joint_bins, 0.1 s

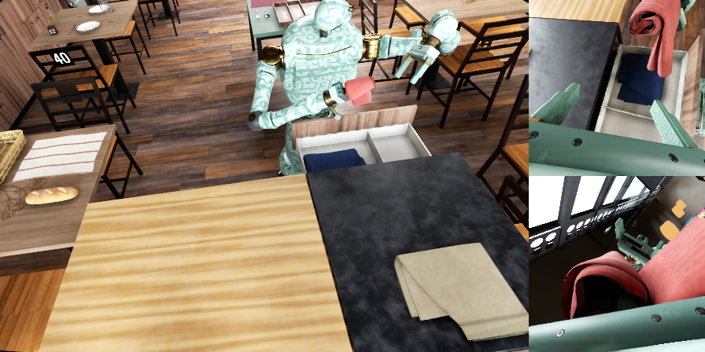R joints 71 24 -56 116 22 0 174, 519 78 1070, 23 86 46, -56 50 -66, 5. L joints 120 62 -61 103 149 -104 -8, 535 234 1090, 30 -59 -75, -95 -8 -31, 100. Torso joints 147. Base. Camera 1580 -350 1780, -68 0 -74, 10 99 -9

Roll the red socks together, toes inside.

128 128 128 128 128 128 128 11 128 128 128 128 128 128 128 231 128 128 128 128
